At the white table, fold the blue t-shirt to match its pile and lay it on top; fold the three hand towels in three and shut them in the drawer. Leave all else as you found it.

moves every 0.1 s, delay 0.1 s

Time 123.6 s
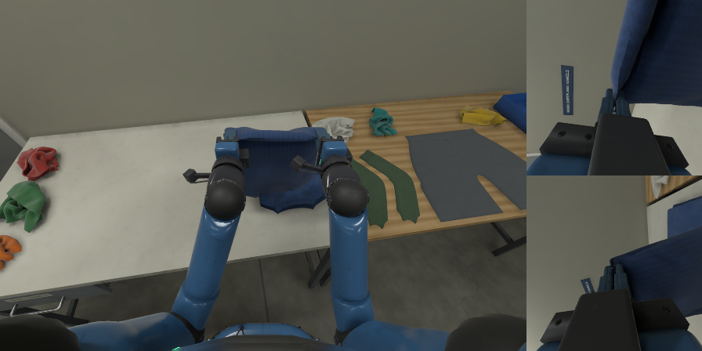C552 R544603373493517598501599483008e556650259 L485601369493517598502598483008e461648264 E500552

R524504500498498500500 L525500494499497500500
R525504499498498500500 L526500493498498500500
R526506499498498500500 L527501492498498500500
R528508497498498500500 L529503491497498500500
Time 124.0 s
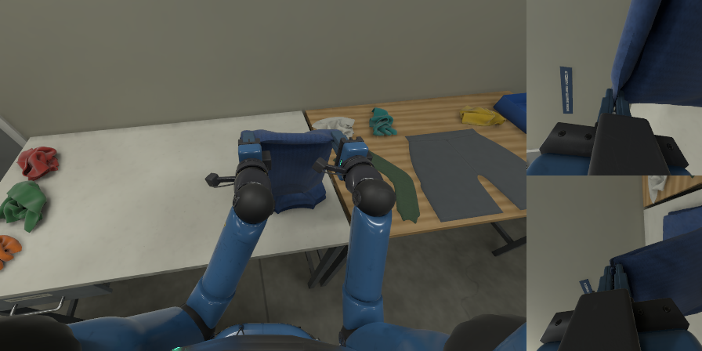C552 R556605372490520597502598480008e559650259 L497601366490520597503598480008e467647266 E500552

R529509496497498499500 L529506491497498500500
R525511496496498499500 L525508492497498500500
R519514497496498500500 L519510493496498500500
R510518499495498500500 L510514497494498499500
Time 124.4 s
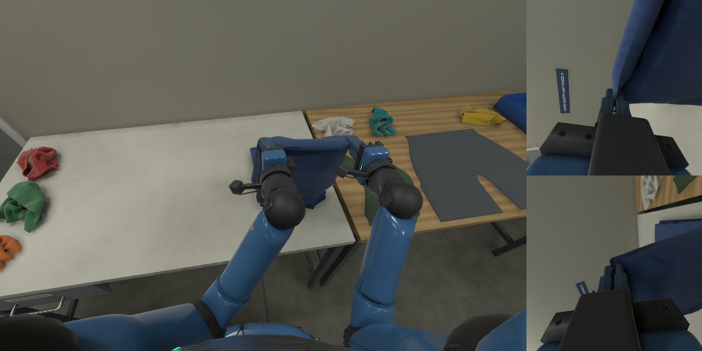C552 R566611371486525596503597475008e560650258 L508605363486525596504597475008e473645267 E500552

R503522502493499499500 L503520501492499499500
R500527504490500498500 L500527504490500499500
R499529506489501498500 L499530505489500499500
R499526508489501499500 L498528508490500499500
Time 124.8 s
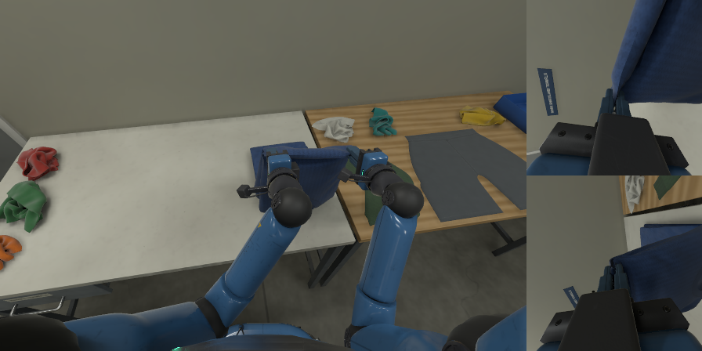C552 R567622373486538592506593463008e561650259 L509616364486538591506592462008e473645268 E500552

R499523509490500499500 L498524510491501498500
R498520512492500499500 L498521514491501498500
R497518515492500499500 L497519517492500499500
R497516518492500498500 L496518519493500499500
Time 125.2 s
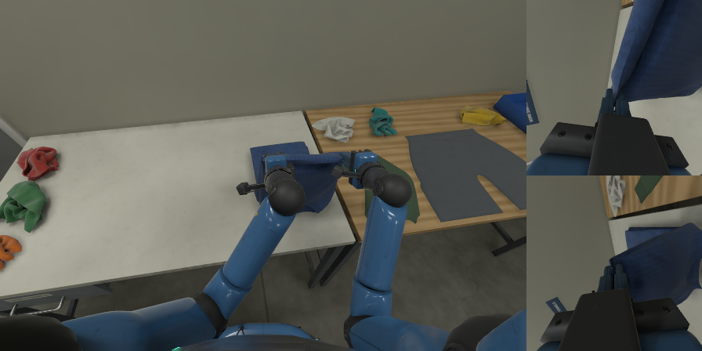C552 R566632378487550586507587451008e561649264 L508626370487550586507587451008e473644272 E500552

R497516519492500499500 L496519521492500499500
R497516519493500499500 L497518521492500499500
R497516518493500499500 L497517520493500499500
R497516517492500499500 L497517519493500499500
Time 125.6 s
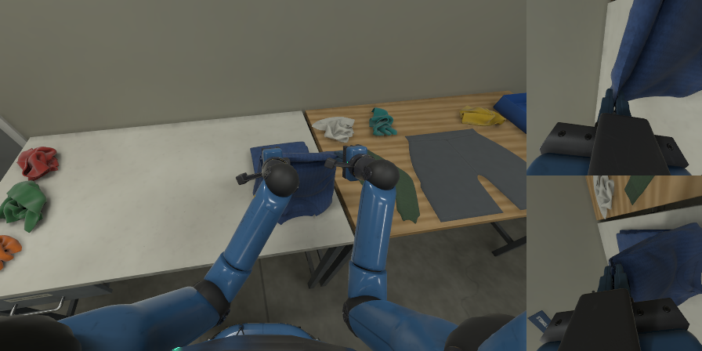C552 R565639387488559580509580441008e562647273 L506634379488560579509580441008e473642278 E500552

R497516516492500499500 L497517518492500499500
R498515517492501499500 L497517518492500498500
R497515517492500499500 L496518519492500498500
R497515517492500498500 L496517519492500499500
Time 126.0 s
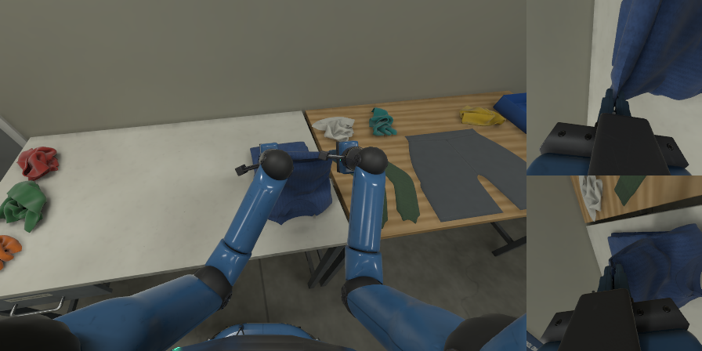C552 R564646394489569572510572432008e562644282 L505642388489569572511573432008e474638285 E500552

R497515517492500498500 L497516519491501499500
R498513516492500499500 L497514517492501499500
R498511513493500499500 L498512514494500499500
R498508509495500499500 L498509510496500499500
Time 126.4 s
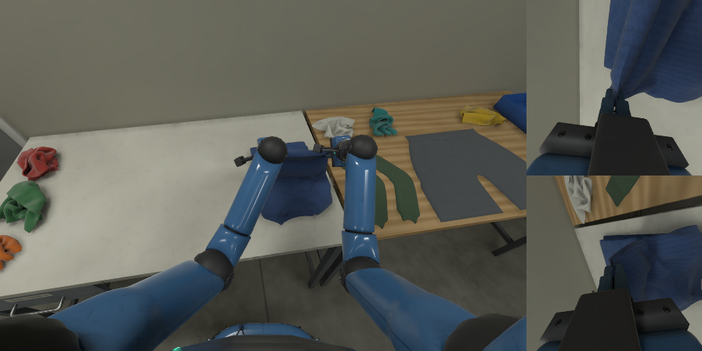C552 R563652401491577563511564424008e562639291 L503649396491577563511564424008e475634293 E500552

R499505506497500500500 L499506507497500499500
R500501503
R500500500 L500500500499500500500
hold
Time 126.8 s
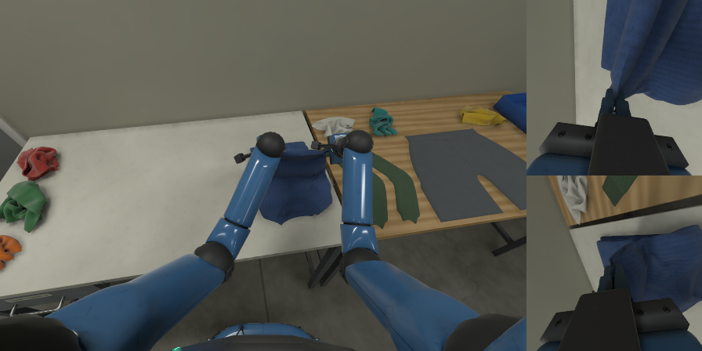C552 R562654403491579561511562422008e562638294 L503651398491579561512562422008e475633295 E500552

hold
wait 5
L500499499
R500499499 L500499498 B501500500
R500499498 L501500497 B502500500
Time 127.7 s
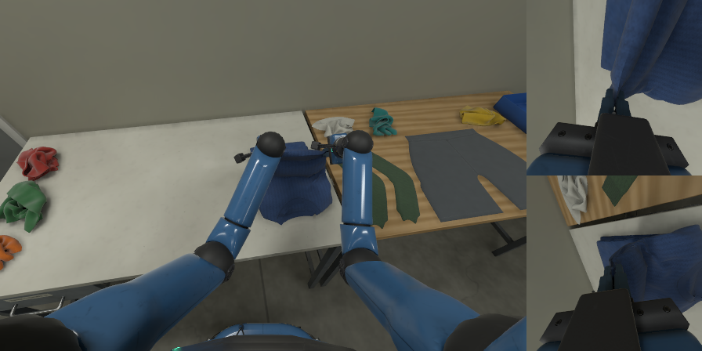C552 R562654403491579561511562422008e562638294 L503650397491579561512562422008e475633295 E500552

R501500497 L501500497 B503501500
R501500496 L500500496 B504501500
R501500494 L500500495 B505501500
R501500493 L501500494 B506501500
